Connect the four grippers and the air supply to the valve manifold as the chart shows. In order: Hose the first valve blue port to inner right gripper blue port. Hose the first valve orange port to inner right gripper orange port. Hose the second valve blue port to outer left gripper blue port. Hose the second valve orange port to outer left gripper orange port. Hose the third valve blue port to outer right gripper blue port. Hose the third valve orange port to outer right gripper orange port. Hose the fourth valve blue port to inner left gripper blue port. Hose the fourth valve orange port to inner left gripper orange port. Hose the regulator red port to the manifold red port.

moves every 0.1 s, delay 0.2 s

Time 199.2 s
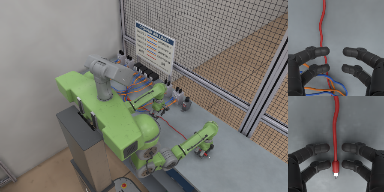C543 R596807441500600500576500565017t518483630i518516630m482517630r482484630e530764404 L526792509500600500429500430022t518519631i518481631m482481631r482519631e459745474

Rt500503500i500495500m500495500r500504500
Rt500503500i500495500m500501500r500499500
Rt500503500i500495500r500499500
Rt500504500i500495500
Ri500495500
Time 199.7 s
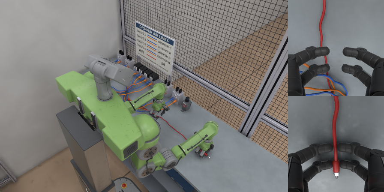C543 R596807441500600500576500565005t518488630i518509630m482514630r482486630e530764404 L526792509500600500429500430022t518519631i518481631m482481631r482519631e459745474

Rt500504500i500495500
Rt500503498i500494497m500495498r500505498
R498502499t500512492i500482487m500482489r500518489
Rt500519484i500472475m500472479r500528479
Rt500521483i500469472m500471477r500530476
